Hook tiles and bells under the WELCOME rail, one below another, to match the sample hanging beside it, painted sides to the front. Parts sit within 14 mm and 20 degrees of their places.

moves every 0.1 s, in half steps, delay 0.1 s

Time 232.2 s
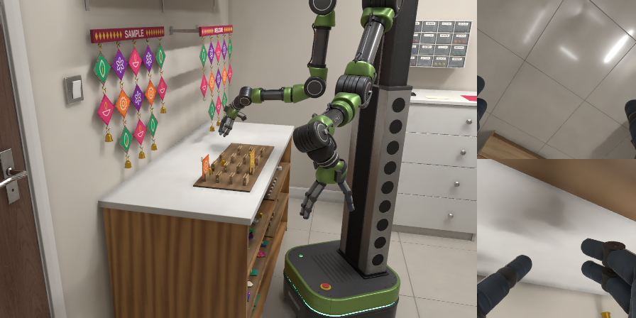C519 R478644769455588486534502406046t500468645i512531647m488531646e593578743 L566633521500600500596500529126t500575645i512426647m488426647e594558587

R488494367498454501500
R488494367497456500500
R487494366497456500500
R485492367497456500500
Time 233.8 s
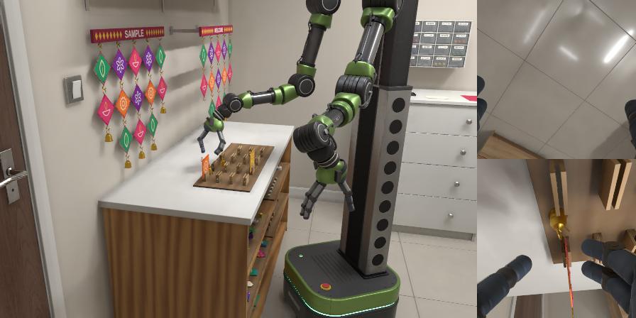C519 R469642681490588453598500478046t500468645i512531647m488531646e571575734 L566633521500600500596500529126t500575645i512426647m488426647e594558588

R499524493
R500512500498494501500
hold
hold
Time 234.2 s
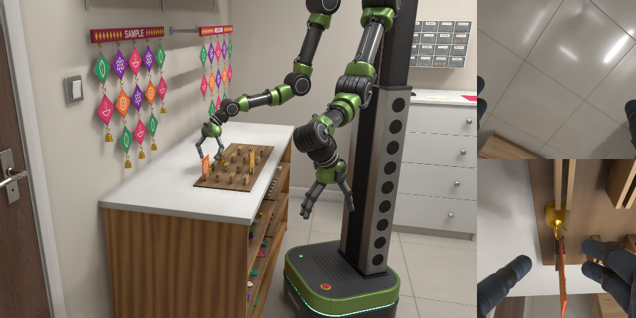C519 R469646679493587452599500486046t500468645i512531647m488531646e568575733 L566633521500600500596500529126t500575645i512426647m488426647e595558588

hold
hold
R501504504500504500500t500504500i500495500m500495500
R501510504500508500500
R501522504502512499500t500504500i500495500
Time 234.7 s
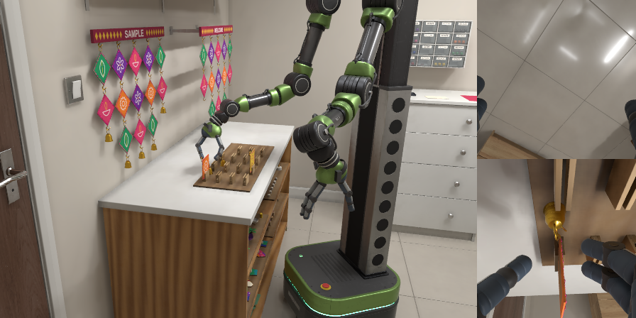C519 R469646679492587452599500485043t500470645i512529647m488529646e569575733 L566633521500600500596500529126t500575645i512426647m488426647e595558588

R501532504502514499500t500504500i500495500m500495500
R501546504t500504500i500495500m500496500
R503554503500506500500t500504500i500495500m500496500
R501552502t500504500i500495500m500496500
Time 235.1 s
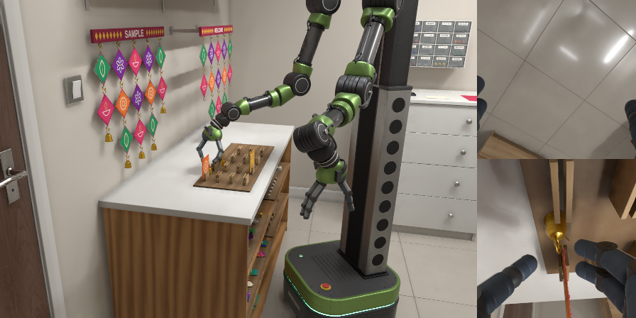C519 R469653679490588453598500478032t500474645i512523647m488524646e567574732 L566633521500600500596500529126t500575645i512426647m488426647e595558588

R501544502t500504500i500495500m500496500
R501528502t500504500i500495500m500496500
Rt500504500i500495500m500496500
Rt500504500i500495500m500496500
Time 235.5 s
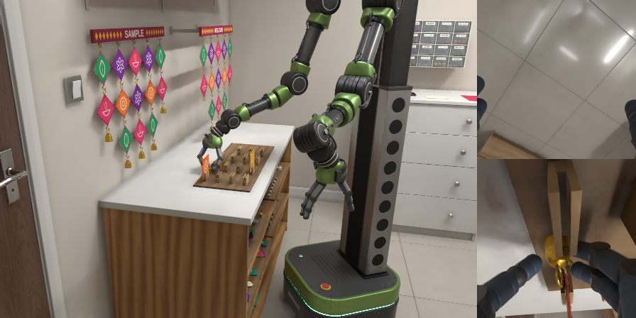C519 R469660679490588453598500478023t500479645i512518647m488519646e564573731 L566633521500600500596500529126t500575645i512426647m488426647e595558588

Rt500504500i500495500m500496500
Rt500499500i500500499m500496500
Ri500500499m500496500
Rm500496500
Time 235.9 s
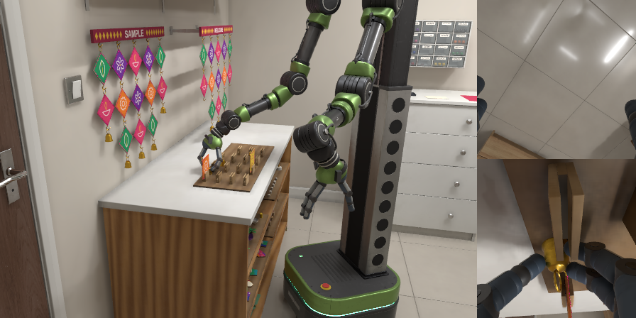C519 R469660679490588453598500478018t500480645i512516647m488515646e564573731 L566633521500600500596500529126t500575645i512426647m488426647e595558588

Rm500501500
Rt500504499i500497499m500498499
Rt500506499i500496499
Rt500505499m500497499
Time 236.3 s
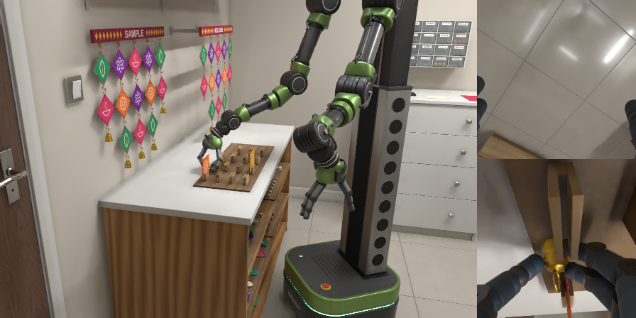C519 R469660679490588453598500478017t500481645i512515646m488514646e564573731 L566633521500600500596500529126t500575645i512426647m488426647e595558588

Rt500505498m500496498
Rt500506498i500496499m500495498
Ri500495498
hold
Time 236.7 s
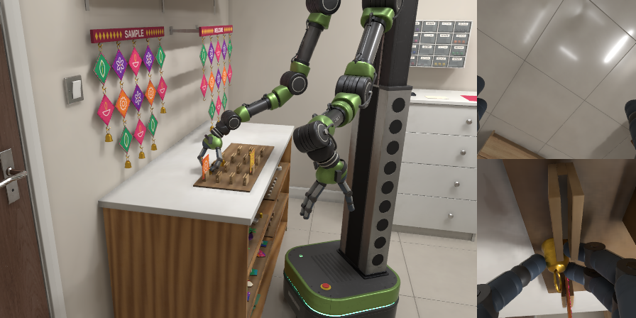C519 R469660679490588453598500478016t500482645i512514646m488514646e564573731 L566633521500600500596500529126t500575645i512426647m488426647e595558588

R501492502t500506498m500495498
R501478502
R501454504
R501426507i500496499m500496499
R503410524497504500500t500503499
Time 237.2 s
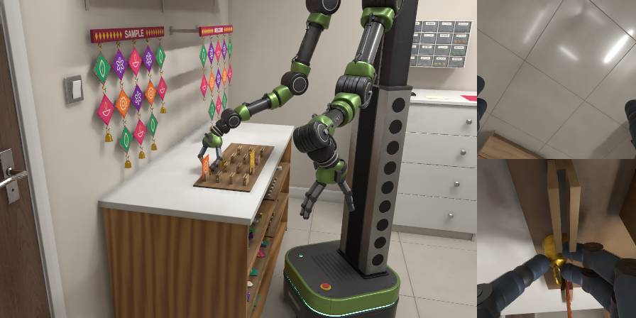C519 R469655679490588453598500478007t500487643i512511644m488510644e567574732 L566633521500600500596500529126t500575645i512426647m488426647e595558588

R504408557496512501500t500503499i500497500m500498500
R505424575494516502500t500499502i500500502m500500502
R503454561t500498503i500500502
Rt500499503i500499502m500499502
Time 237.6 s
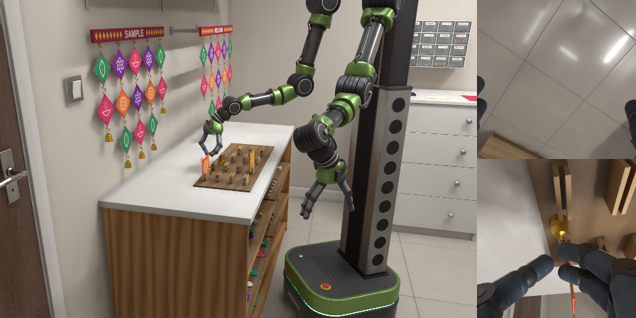C519 R469641688486587452596500472004t500488643i512509645m488509645e575576737 L566633521500600500596500529126t500575645i512426647m488426647e595558588

Rt500502501i500497501m500497501
Rt500504500i500496500m500496500
Rt500503500i500498500m500499500
R501498492500498500500t500491500i500512500m500512500
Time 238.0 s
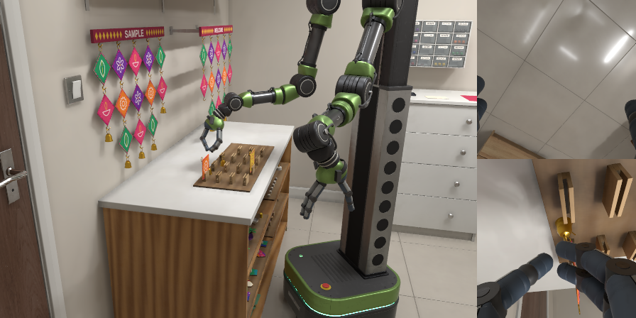C519 R469640690485586452596500471000t500489645i512507647m488506647e576577737 L566633521500600500596500529126t500575645i512426647m488426647e594558587

R500498476500496500500t500482500i500519500m500519500
R498502454502492499500t500479500i500523500m500520500
R493510434503488500500m500517500
R495522436503486500500m500510500
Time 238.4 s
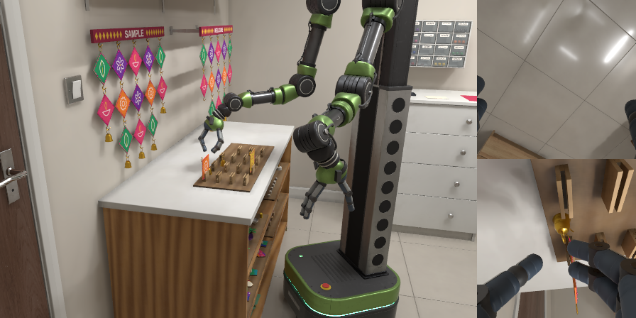C519 R468640685487587452596500473035t500472646i512525647m488524647e572576735 L566633521500600500596500529126t500575645i512426647m488426647e594558588

R496534456503486500500
R500532479502490499500
R500520494
hold
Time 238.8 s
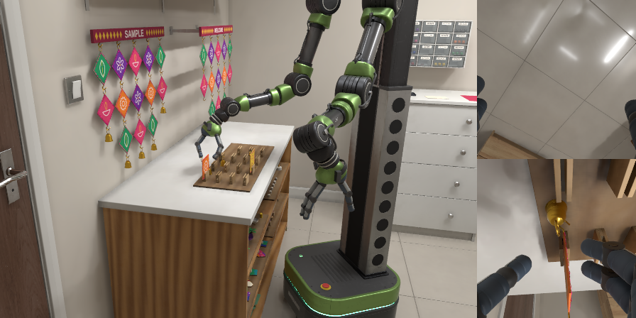C519 R468646678491587453598500480047t500468645i512531647m488531647e568574732 L566633521500600500596500529126t500575645i512426647m488426647e595558588

hold
hold
hold
R501514502t500505500i500495500m500495500
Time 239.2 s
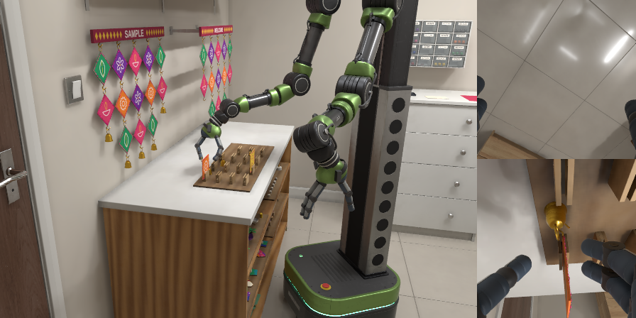C519 R468646678491587452598500481047t500467645i512531647m488531647e568574732 L566633521500600500596500529126t500575645i512426647m488426647e595558588

R501530502
R501548502t500505500i500495500m500495500
R501558502i500498500m500498500
R503560503t500506499i500496499m500496499
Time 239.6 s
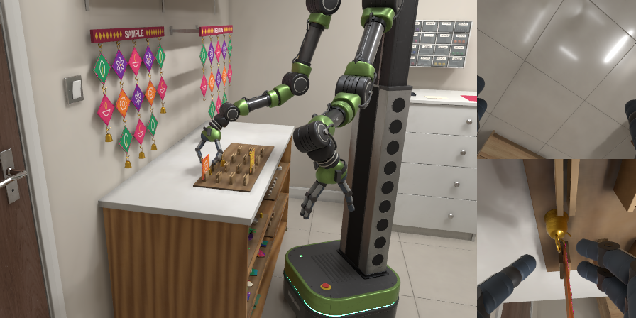C519 R468653677491587452598500481037t500473645i512526647m488526647e565573731 L566633521500600500596500529126t500575645i512426647m488426647e595558588

R501552502t500502500i500498500m500498500
R501532502t500505499i500495499m500495499
Rt500498500i500501500m500501500
Ri500501500
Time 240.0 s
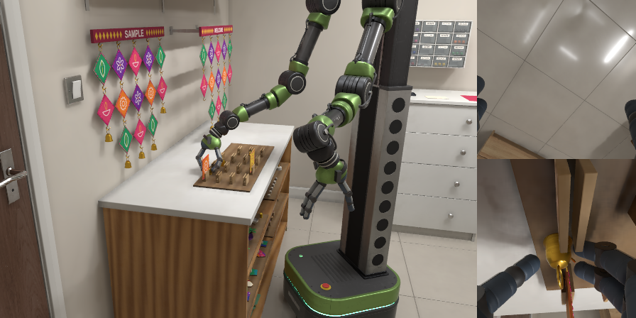C519 R468660677491587452598500481029t500477645i512523646m488523646e562572730 L566633521500600500596500529126t500575645i512426647m488426647e595558588

hold
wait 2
Rt500504500i500496500m500496500
hold
R503498503i500496500
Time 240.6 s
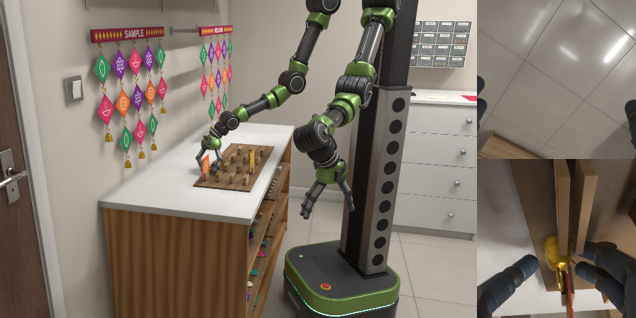C519 R468660677491587452598500481029t500476645i512522646m488523646e562572730 L566633521500600500596500529126t500575645i512426647m488426647e595558588

Rt500504500i500496500m500496500
Ri500496500m500496500
Rt500504500i500496500m500496500
Rt500504500i500496500m500496500
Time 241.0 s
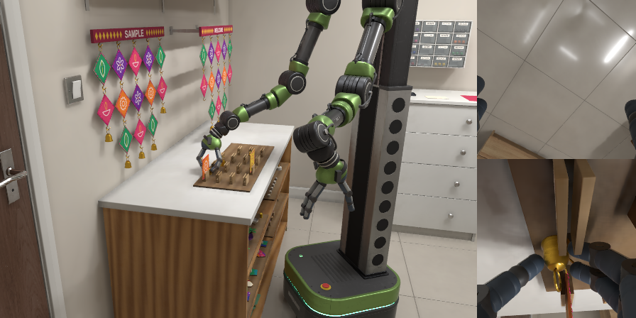C519 R468660677491587452598500481021t500480645i512518646m488518646e562572730 L566633521500600500596500529126t500575645i512426647m488426647e595558588

Rt500499500i500501500m500496500
Ri500501500m500496500
Rm500496500
Rm500496500
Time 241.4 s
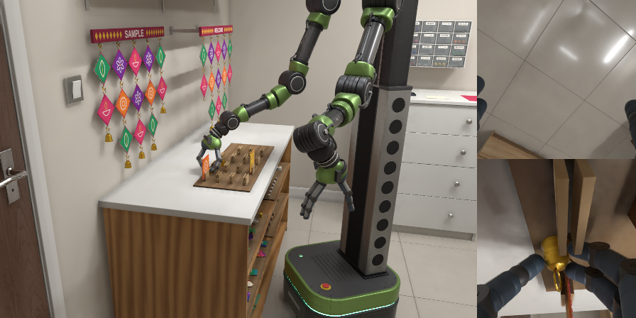C519 R468660677491587452598500481020t500479645i512519647m488514646e562572730 L566633521500600500596500529126t500575645i512426647m488426647e595558588

Rm500496500
Rm500496500
Rm500501500
Rt500503499i500497499m500498499
Rt500505499i500496499
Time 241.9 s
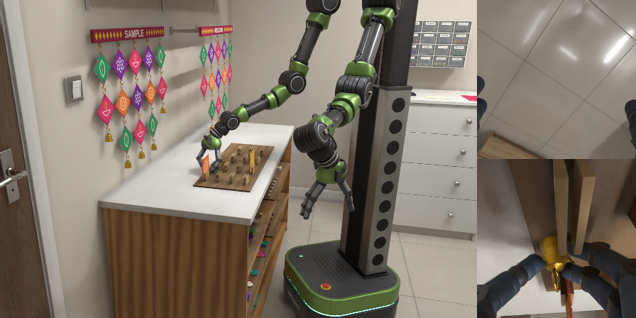C519 R468660677491587452598500481020t500479645i512519647m488512647e562572730 L566633521500600500596500529126t500575645i512426647m488426647e595558588

Rm500497499
Ri500497499m500497499
Rt500504499i500496499m500496499
Rt500505498i500495498m500495498
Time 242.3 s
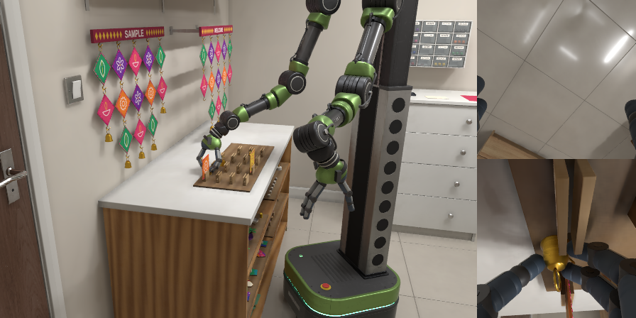C519 R468660677491587452598500481017t500481645i512517646m488511646e562572730 L566633521500600500596500529126t500575645i512426647m488426647e595558588

hold
Rt500506498i500494498m500495498
Rt500506498
Rt500507498
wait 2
R501484502i500493498m500495498
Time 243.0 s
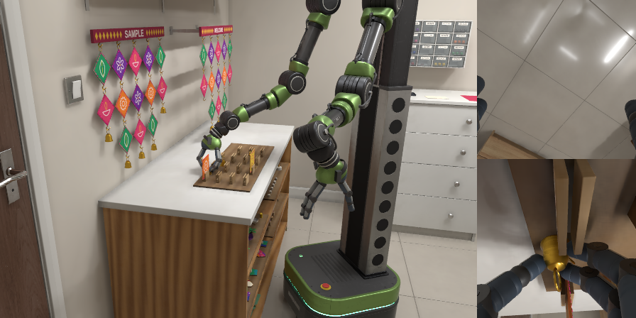C519 R468660677491587452598500481015t500482644i512517646m488510646e562572730 L566633521500600500596500529126t500575645i512426647m488426647e595558588

R501464502t500507498
R501434504
R502414514
R504408544497508503500
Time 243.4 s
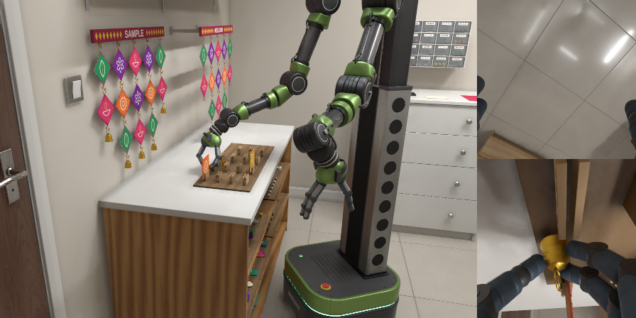C519 R468653678491588453598500481015t500482644i512517646m488510646e566574732 L566633521500600500596500529126t500575645i512426647m488426647e595558588

R506414580494518502500t500508498m500494498
R506426611491526502500t500508497i500492498
R507436627490530504500
R507444634490530504500t500508497m500494498
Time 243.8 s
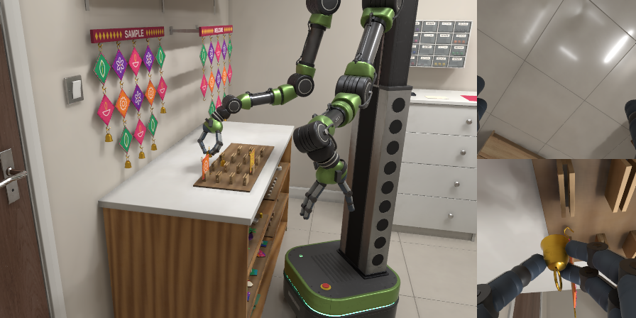C519 R468639690485586451596500471014t500482645i512517646m488510646e577577738 L566633521500600500596500529126t500575645i512426647m488426647e595558588

R507448634490532504500
R507448634490532504500
R507448634490532504500
R506448635490532504500
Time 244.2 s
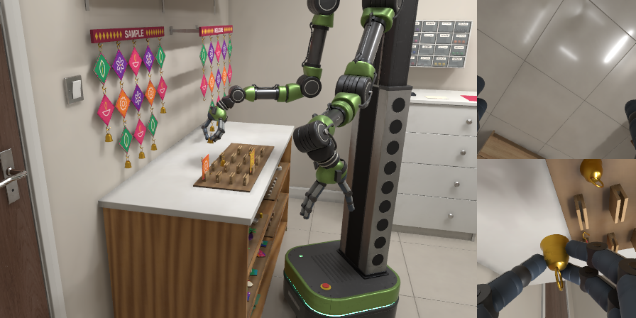C519 R469630712474582450589500454014t500482644i512517646m488510646e586578742 L566633521500600500596500529126t500575645i512426647m488426647e594558587

R506448635490532504500
R507448634491530502500
R506446632491530502500
R507448634491532502500i500491497
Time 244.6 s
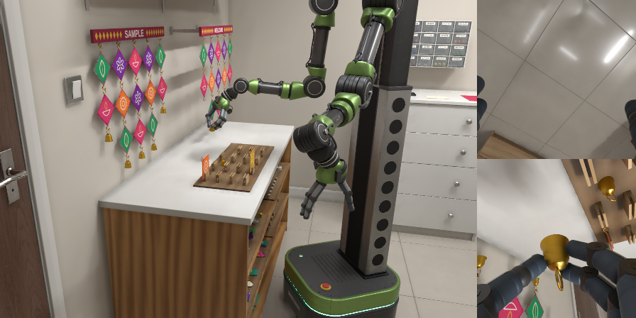C519 R470622735463579451579498439014t500482644i512517646m488510646e590578743 L566633521500600500596500529126t500575645i512426647m488426647e594558587

R507448634491532505500
R507448634491532505500
R503448632490532504500
R490454620491530502500
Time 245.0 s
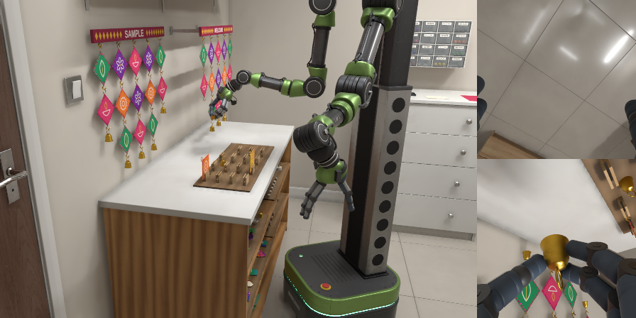C519 R470613757453575454567496426014t500482644i512517646m488510646e590578744 L566633521500600500596500529126t500575645i512426647m488426647e594558587

R478462603491528502500
R465474573494524502500
R463486546496518501500
R471494522
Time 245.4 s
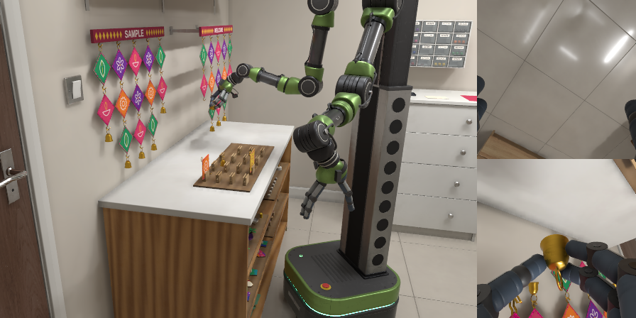C519 R466607773445572458554493416014t500482644i512517646m488510646e584578747 L566633522500600500596500529126t500575645i512426647m488426647e594558587

hold
hold
hold
hold
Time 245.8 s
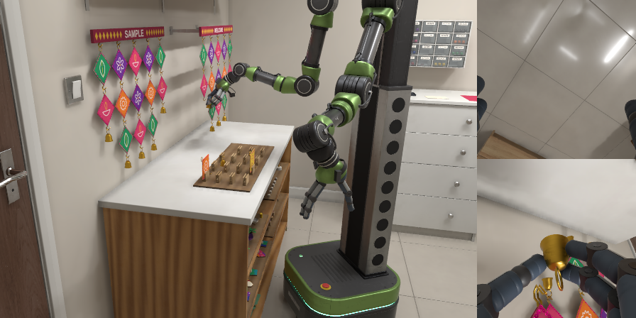C519 R463607775444572459552493415014t500482644i512517646m488510646e582578748 L566633521500600500596500529126t500575645i512426647m488426647e594558588

R487492503491498502500
R474486507485496505500
R467488508485496505500
R470494508491498502500
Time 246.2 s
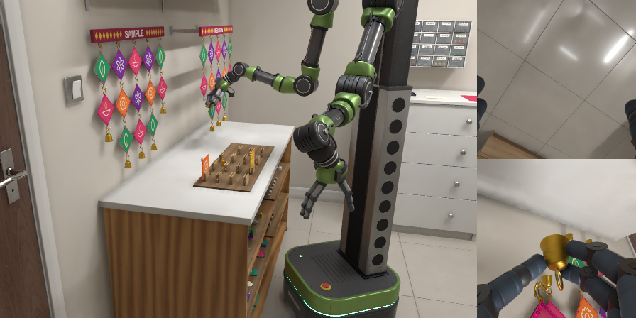C519 R461605775443569455553489416014t500482644i512517646m488510646e579577750 L566633521500600500596500529126t500575645i512426647m488426647e594558587

R478502508
R482506507
R488512505
R491512502
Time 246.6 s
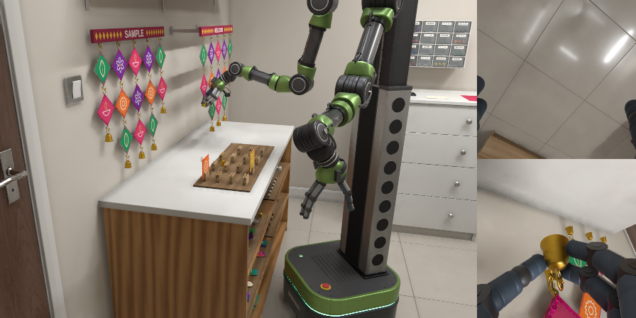C519 R457606776443568453554488416014t500482644i512517646m488510646e576576751 L566633522500600500596500529126t500575645i512426647m488426647e594558588

hold
R498504501
Rt500507498i500490496
hold
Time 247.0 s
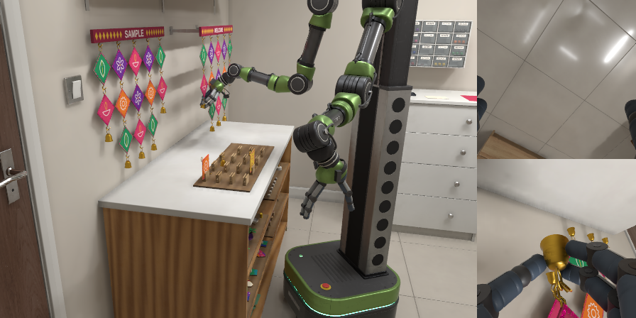C519 R456607776443568453554488416014t500482644i512517646m488510646e575576751 L566633522500600500596500529126t500575645i512426647m488426647e594558588

hold
hold
R503500500t500504499i500495499m500497499
R501502502t500501500i500500501m500501500
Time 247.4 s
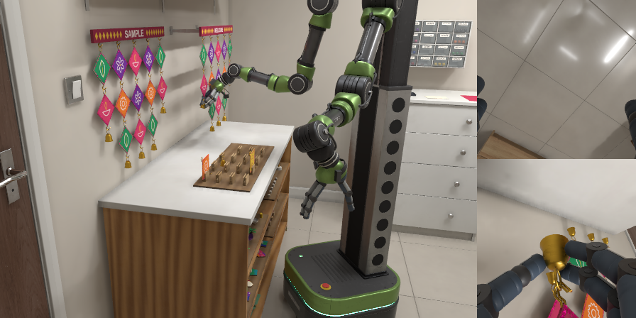C519 R456607776443568454554488416014t500482645i512516646m488509646e575576751 L566633521500600500596500529126t500575645i512426647m488426647e594558588

Rt500499500i500502500m500502500
Rt500497500i500503500m500503500
Rt500496500i500504500m500504500
R504500502t500491500i500508500m500512500
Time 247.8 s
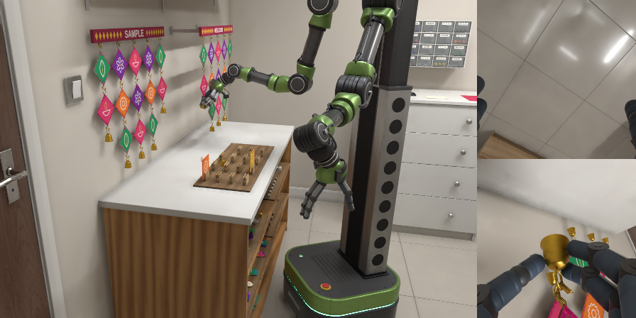C519 R456608776443568454554488416019t500479645i512519647m488512646e575576751 L566633521500600500596500529126t500575645i512426647m488426647e594558587

R515500508t500488500i500511500m500518500
R530498516t500491500
R554496525i500506500m500510500
R575496525
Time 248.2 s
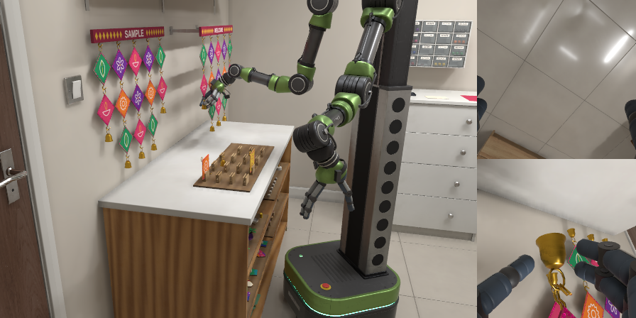C519 R458608777443568453554488416043t500468645i512529647m488528646e578577751 L566633521500600500596500529126t500575645i512426647m488426647e594558588

R594504501502498499500
R599512470503496497500i500501500
R577526430506490498500
R550540401510486496500
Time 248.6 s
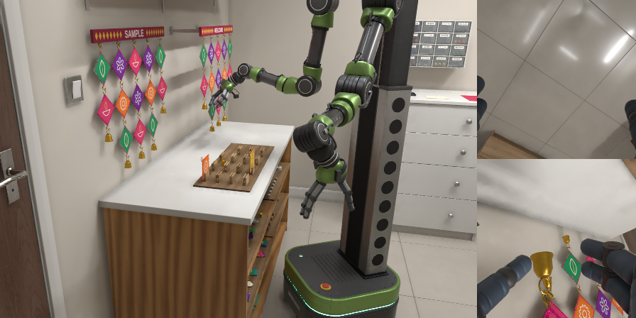C519 R473609776444569454554488417046t500468645i512531647m488531646e590578745 L566633522500600500596500529126t500575645i512426647m488426647e594558588

R525550383512482495500
R514554376513482494500
R513556375513480494500
R514556376513480494500
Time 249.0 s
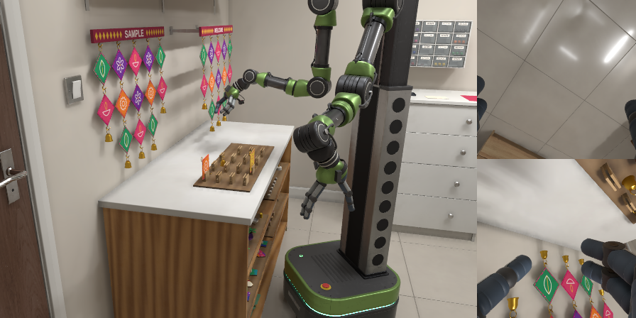C519 R477617757451574454562492422046t500468645i512531647m488531646e598578741 L566633521500600500596500529126t500575645i512426647m488426647e594558587

R514554376513480494500
R514554376513482494500
R513552375513482494500
R513554375513482494500
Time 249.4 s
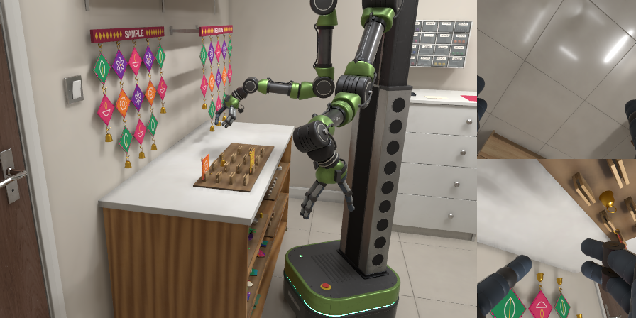C519 R480626736459579455570496428046t500468645i512531647m488531646e601578742 L566633521500600500596500529126t500575645i512426647m488426647e594558587

R512554376513480494500
R513554380513480494500
R512556392513482494500
R511560411512484495500
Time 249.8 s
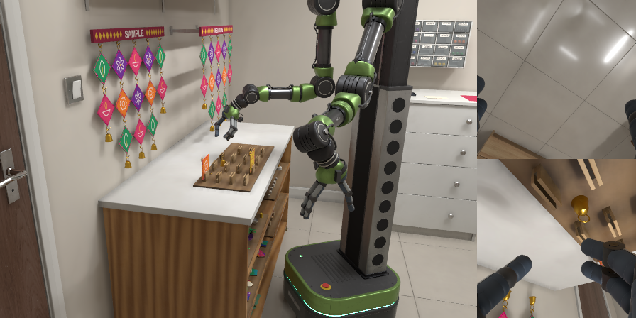C519 R482636715467584458577499436046t500468645i512531647m488531646e598578743 L566633521500600500596500529126t500575645i512426647m488426647e594558587

R507556441509488495500
R505548469506490498500
R502532490503494497500
hold
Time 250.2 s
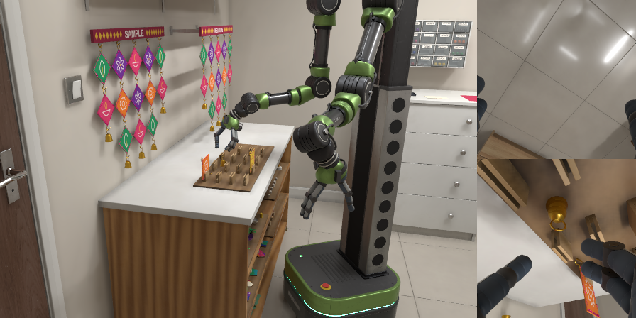C519 R483645705472587461581500442046t500468645i512531647m488531646e594578742 L566633521500600500596500529126t500575645i512426647m488426647e594558587

hold
R503500503
hold
hold
R503514503t500504500i500495500m500496500
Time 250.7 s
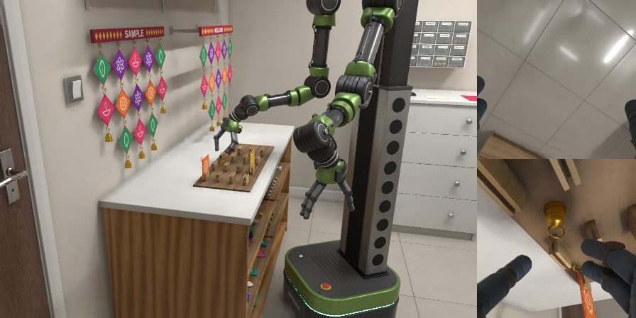C519 R483646705472588461582500442046t500468645i512531647m488531646e593578742 L566633521500600500596500529126t500575645i512426647m488426647e594558587

R503530503
R501550504t500504500i500495500m500496500
R501560504498500501500t500501500i500499500m500500501
R501560504t500504499i500497499m500497500
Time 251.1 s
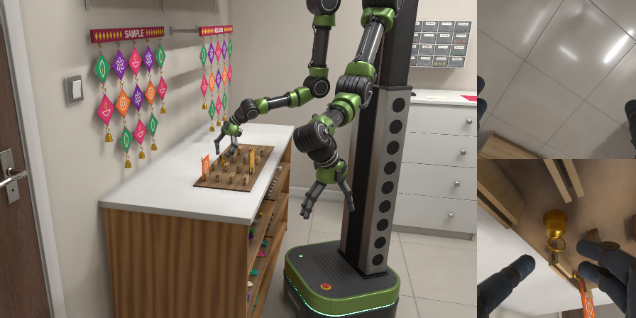C519 R483653705472588460582500442038t500472645i512526647m488527646e592578742 L566633521500600500596500529126t500575645i512426647m488426647e594558587

R503550503t500502500i500498500m500498500
R501532502t500503500i500497500
Rt500501501i500500501
Rt500503500i500498500m500497500
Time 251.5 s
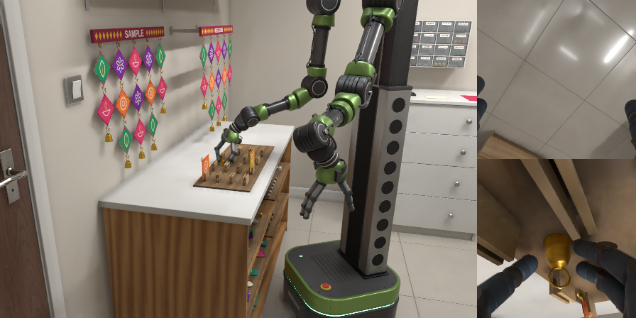C519 R483660706472587460582500442033t500474645i512524647m488525646e590578741 L566633521500600500596500529126t500575645i512426647m488426647e594558587

Rt500500501i500501500m500499500
Rt500499500
Ri500501500m500501500
Rt500505500i500495500m500495500
Rt500505500m500495500
Rt500505500i500495500
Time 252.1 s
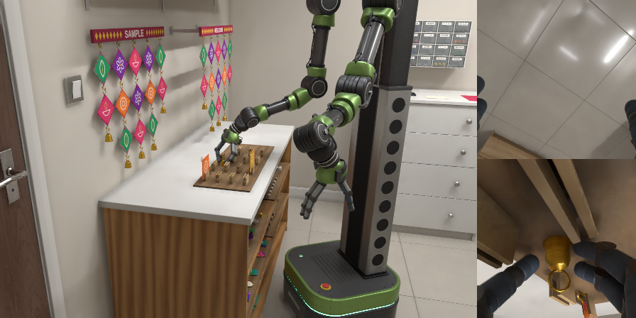C519 R483660706472587460582500442027t500478646i512522647m488521646e590578741 L566633521500600500596500529126t500575645i512426647m488426647e594558587

Rt500505500i500495500m500495500
Rt500505500i500495500m500495500
R501498504t500505500i500495500
Rt500499500i500500499m500495500
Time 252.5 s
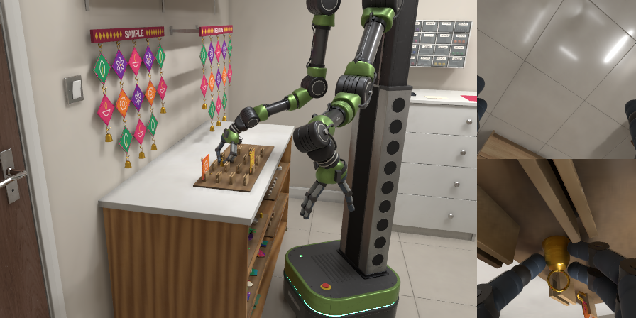C519 R483660706472587460582500442019t500482646i512519647m488516646e590578741 L566633521500600500596500529126t500575645i512426647m488426647e594558587

Ri500500499m500495500
Rm500495500
Rm500498500
Rt500506498i500497499m500499499
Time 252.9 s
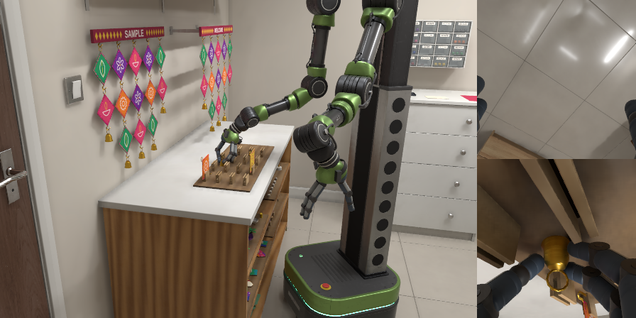C519 R483660706472587460582500442019t500480646i512519646m488513647e590578741 L566633521500600500596500529126t500575645i512426647m488426647e594558587

Rt500508498i500496499m500498499
Rt500507498
Ri500496499m500496498
Rt500506498i500494499m500495498
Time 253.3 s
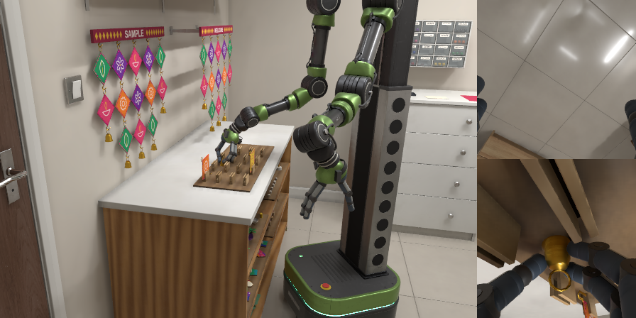C519 R483660706472587460582500442016t500482645i512518646m488513647e590578741 L566633521500600500596500529126t500575645i512426647m488426647e594558587

Rt500507498i500494498m500494498
Ri500494498m500495498
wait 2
R501484502
R501464502
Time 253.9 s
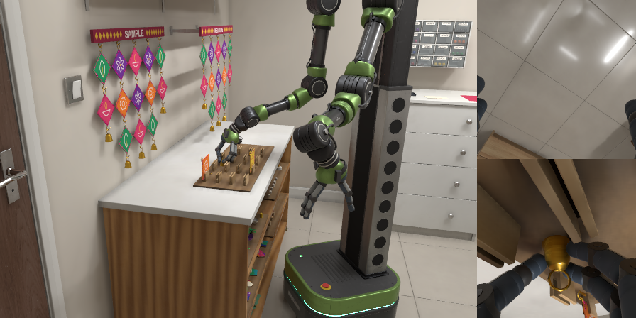C519 R483660706472587460582500442015t500483645i512518646m488512646e590578741 L566633521500600500596500529126t500575645i512426647m488426647e594558587

R501436504
R503416513
R505416546501506502500
R508428583501512502500
